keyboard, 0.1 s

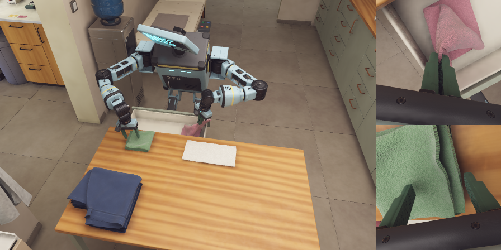R -338 1196 1147, 15 99 -4, -98 15 13, 70. L 72 1196 1269, -19 98 3, -63 -14 76, 3. Base. Camera 2033, 0 69 72, 100 0 0

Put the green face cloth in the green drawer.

R> a1 L> x3
